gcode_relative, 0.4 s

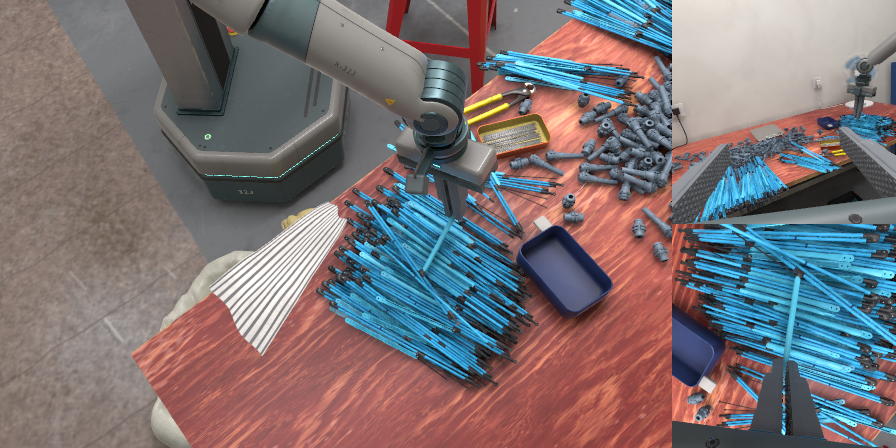R 563 -684 83, 18 -3 -98, -87 46 -17, 4. L 617 101 306, 39 -92 -7, -92 -40 0, 128. Camera 500 -1141 913, -13 45 -88, 99 10 -9

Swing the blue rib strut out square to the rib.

T1 G91 G1 X-24.2 Y3.4 Z5.5 A1.9 B1.6 C13.0 S5.9
T2 G91 G1 X0.3 Y-0.5 Z-0.1
